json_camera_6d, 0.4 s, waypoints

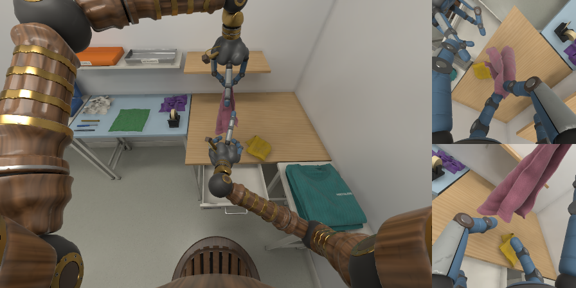R 51 -19 766, 13 -56 82, 98 21 -1, 43, tips 0 -31 179, 146 0 157, 0 32 179, -144 0 159. L 49 -253 666, 0 54 84, -100 -5 3, 0, tips 0 11 176, 116 0 177, 2 -9 175, -115 0 177. Base. Head 0 52. Camera 1659, 0 -61 -79
{"right": {"position": [0.051, -0.019, 0.766], "rotation": [0.171, -0.803, -0.571, 0.977, 0.214, -0.009], "gripper": 0.043, "thumb": [0.000, -0.031, 0.179], "index": [0.146, 0.000, 0.157], "middle": [0.000, 0.032, 0.179], "ring": [-0.144, 0.000, 0.159]}, "left": {"position": [0.049, -0.253, 0.666], "rotation": [-0.061, 0.842, -0.535, -0.998, -0.050, 0.035], "gripper": 0.000, "thumb": [0.000, 0.011, 0.176], "index": [0.116, 0.000, 0.177], "middle": [0.002, -0.009, 0.175], "ring": [-0.115, 0.000, 0.177]}, "base": [0.000, 0.000, 0.000], "head": [-0.001, 0.909]}

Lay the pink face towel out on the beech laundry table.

{"right": {"position": [0.075, -0.023, 0.769], "rotation": [0.104, -0.819, -0.564, 0.995, 0.085, 0.060], "gripper": 0.039, "thumb": [0.000, -0.029, 0.179], "index": [0.146, 0.000, 0.157], "middle": [0.000, 0.030, 0.179], "ring": [-0.146, 0.000, 0.157]}, "left": {"position": [0.050, -0.253, 0.666], "rotation": [-0.061, 0.842, -0.535, -0.998, -0.050, 0.034], "gripper": 0.001, "thumb": [0.000, -0.010, 0.161], "index": [0.116, 0.000, 0.177], "middle": [0.000, 0.021, 0.152], "ring": [-0.115, 0.000, 0.177]}, "base": [0.000, 0.000, 0.000], "head": [0.000, 0.909]}
